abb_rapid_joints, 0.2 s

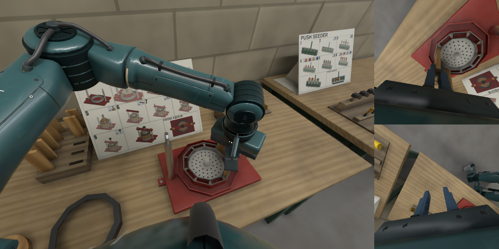R joints 125 67 -110 74 -80 106 -65, 456 -493 284, 0 0 -100, -95 31 0, 33. L joints 103 1 -102 99 89 -72 -111, 383 -98 127, 18 -11 -98, 49 87 0, 9. Torso joints 359. Base. Head 5 43. Camera 112 7 492, 73 6 -68, 8 -100 0
T_ROB_R: MoveAbsJ [125.1,66.9,-110.0,74.4,-80.2,105.7,-65.4], vmax, fine, tool0;
T_ROB_R: g_MoveTo 32.7;
T_ROB_L: MoveAbsJ [102.6,1.4,-102.3,99.4,89.4,-71.6,-110.7], vmax, fine, tool0;
T_ROB_L: g_MoveTo 8.9;
Set_torso [358.9];
Set_base [0.0,0.0,0.0];
Set_head [4.6,43.0];

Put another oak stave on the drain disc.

T_ROB_L: g_MoveTo 26.9;
